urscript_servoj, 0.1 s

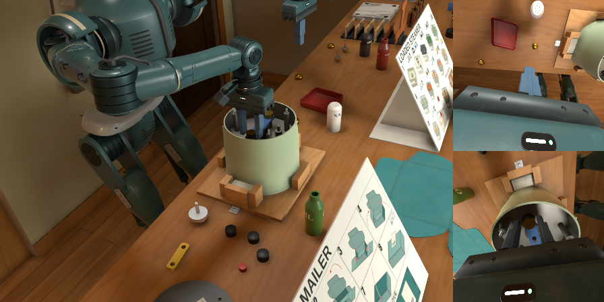R joints 97 28 -99 101 -85 83 164, 444 -81 164, 0 0 -100, -100 4 0, 34. L joints 107 59 -95 109 -78 97 -139, 425 268 257, -1 0 -100, -16 -99 0, 0. Torso joints 393. Base. Camera 882 -836 761, -45 66 -60, 86 50 -10
servoj([1.6921, 0.4919, -1.7337, 1.7565, -1.4849, 1.4436, 2.8655]) # right
rq_move(177) # right
servoj([1.8662, 1.0232, -1.6498, 1.8953, -1.3673, 1.6923, -2.4199]) # left
rq_move(255) # left
set_torso([0.393])
set_base([0.000, 0.000, 0.0000])

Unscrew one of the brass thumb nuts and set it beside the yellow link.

servoj([1.6922, 0.4918, -1.7337, 1.7565, -1.4848, 1.4436, 2.8744]) # right
rq_move(255) # right
rq_move(254) # left
